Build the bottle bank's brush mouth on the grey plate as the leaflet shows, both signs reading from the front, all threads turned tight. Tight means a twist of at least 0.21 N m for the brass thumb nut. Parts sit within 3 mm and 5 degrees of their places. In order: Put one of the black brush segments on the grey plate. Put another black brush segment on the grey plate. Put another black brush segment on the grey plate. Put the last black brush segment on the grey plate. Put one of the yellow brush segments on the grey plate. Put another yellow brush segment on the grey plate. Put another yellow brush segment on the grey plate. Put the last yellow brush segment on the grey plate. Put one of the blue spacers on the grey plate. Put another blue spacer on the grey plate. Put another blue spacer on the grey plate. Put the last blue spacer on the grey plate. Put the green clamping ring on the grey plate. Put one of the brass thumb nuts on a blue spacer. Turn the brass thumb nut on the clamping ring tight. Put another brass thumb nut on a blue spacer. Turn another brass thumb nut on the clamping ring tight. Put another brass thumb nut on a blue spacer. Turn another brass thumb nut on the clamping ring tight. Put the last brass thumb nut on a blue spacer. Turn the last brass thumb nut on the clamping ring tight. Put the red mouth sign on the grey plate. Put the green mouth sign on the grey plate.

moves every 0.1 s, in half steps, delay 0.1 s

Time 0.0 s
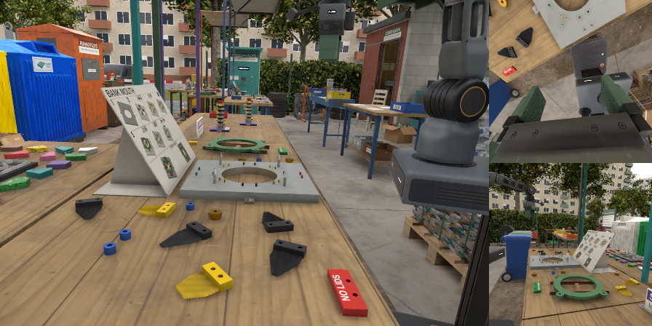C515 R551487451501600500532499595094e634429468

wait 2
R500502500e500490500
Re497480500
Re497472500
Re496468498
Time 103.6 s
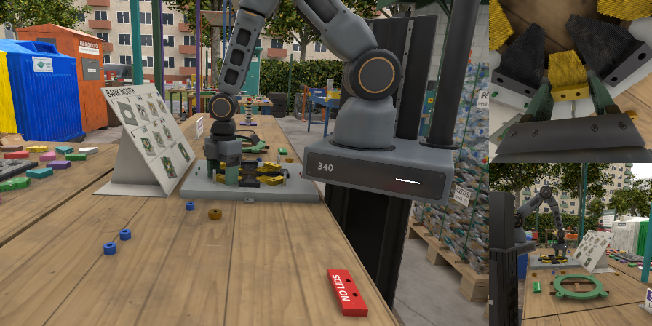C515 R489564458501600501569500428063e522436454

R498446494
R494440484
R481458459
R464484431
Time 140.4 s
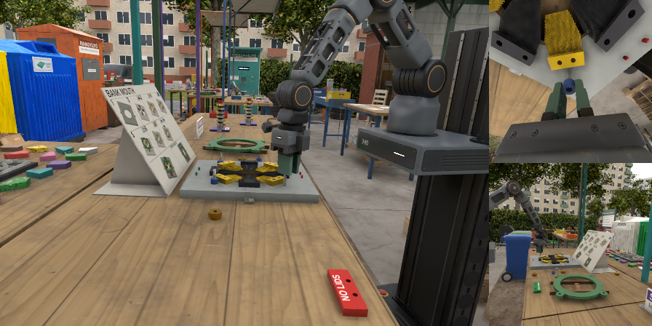C515 R532558451500600500572500570018e581443475

R500510500
R500510500
R500510500
R500512500
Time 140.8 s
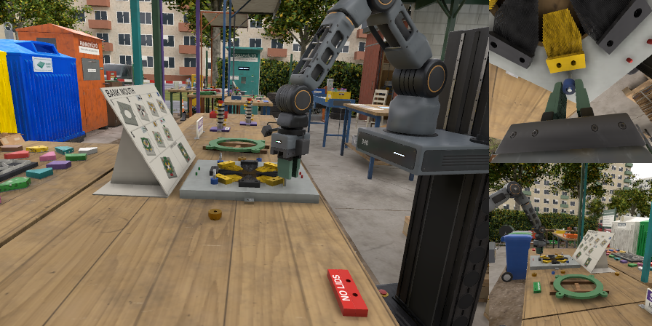C515 R532561451500600500572500570018e580444475

R500512500
R500510500
R500510500
R500510500
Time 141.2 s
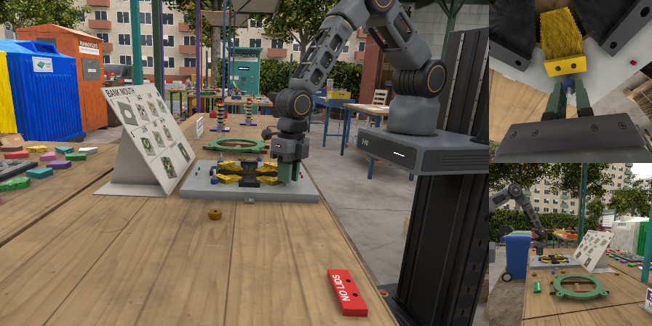C515 R532563451500600500572500570018e578446474

R500512500
R500512500
R498510501
R498510501
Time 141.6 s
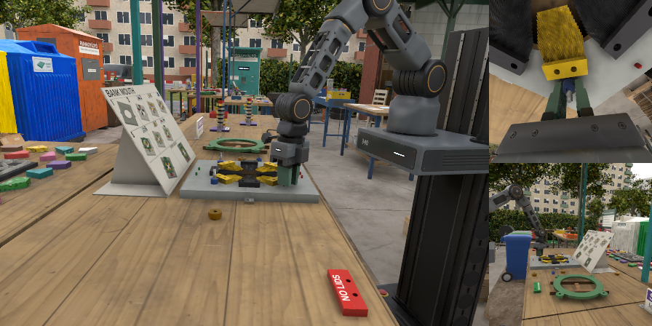C515 R532566451500600500572500570018e577447474

R500508500
hold
hold
R500500500
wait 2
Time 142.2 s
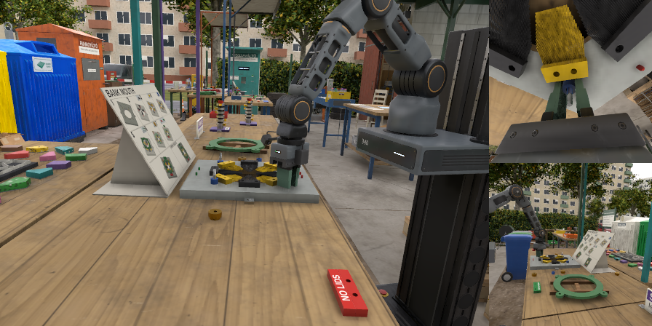C515 R532566451500600500572500570018e577448474

hold
R500500500500500500510
R500500500500500500509
hold
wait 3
